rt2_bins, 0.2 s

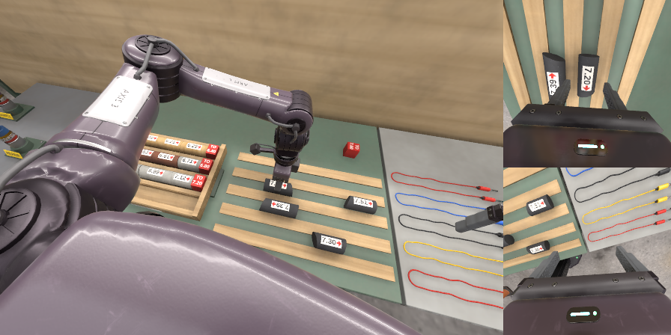R 408 -369 257, 0 0 -100, -1 -100 0, 110. L 452 86 84, 0 0 -100, 98 21 0, 63. Base. Head 26 57. Camera 119 29 656, 49 24 -84, 43 -90 0

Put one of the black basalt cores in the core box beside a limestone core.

0 128 128 128 128 128 128 0 128 128 118 128 128 128 109 128 128 128 128 128
